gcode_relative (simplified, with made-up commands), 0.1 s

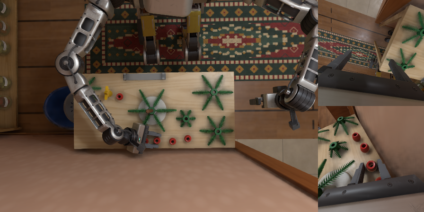R 605 -108 818, 23 71 -67, 95 -31 0, 37. L 476 318 923, 0 0 -100, 0 -100 0, 110. Camera 478 -62 1836, -1 -2 -100, 7 100 -3

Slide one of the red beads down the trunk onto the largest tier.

T1 G91 G1 X0.0 Y0.2 Z-0.3 A0.0 B0.0 C0.0 S0.0
